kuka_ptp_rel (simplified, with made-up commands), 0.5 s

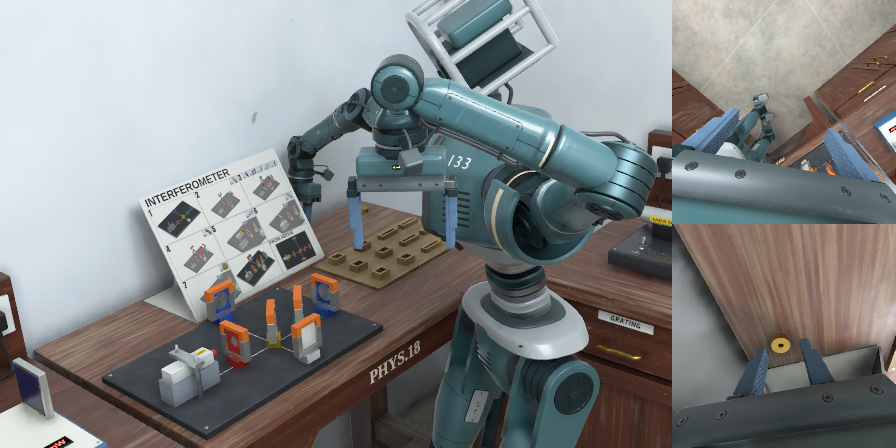R joints 73 91 -131 39 -27 60 79, 185 -765 886, 17 10 -98, -47 89 1, 42. L joints 160 61 -127 94 -58 115 -89, 360 378 1329, 0 1 -100, 89 -46 0, 110. Torso joints 475. Base. Camera 794 1427 1824, -29 -88 -38, -94 33 -7

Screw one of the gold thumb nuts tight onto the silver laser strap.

R: PTP_REL {A1 -8.26, A2 -5.46, A3 -4.29, A4 -4.97, A5 15.07, A6 -1.48, A7 -5.64}
L: PTP_REL {A1 0.04, A2 0.07, A3 0.00, A4 0.04, A5 -0.02, A6 0.03, A7 0.00}
